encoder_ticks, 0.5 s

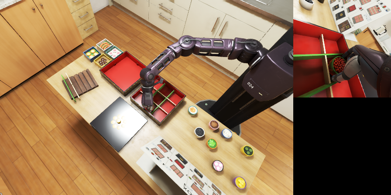R joints 84 50 -96 59 124 -57 -61, 588 -278 45, 0 0 -100, 52 85 -1, 43, tips 12 1 105, 12 78 105, 5 36 59, -8 34 51, -18 33 46. Torso joints 591. Base. Camera 824 19 879, -27 -38 -89, -83 56 2
3000,2614,959,2724,3459,1398,1352,43,12,1,105,12,78,105,5,36,59,-8,34,51,-18,33,46,591,0,0,2048

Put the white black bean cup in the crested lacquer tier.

3103,2643,909,2827,3447,1388,1451,43,12,2,105,12,78,105,5,36,63,-8,33,56,-18,33,47,591,0,0,2048
